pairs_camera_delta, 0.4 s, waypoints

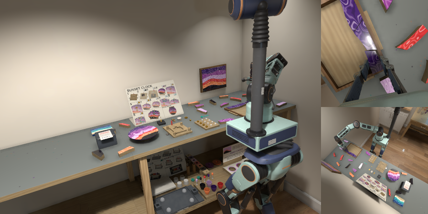R 752 -63 1777, 0 93 37, -23 -36 90, 40. Base. Camera 648, -11 -94 -33

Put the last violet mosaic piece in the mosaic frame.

position x=-1 y=+3 z=+6 grip=-10 | base forward=+0 left=+0 turn_left=+0.0
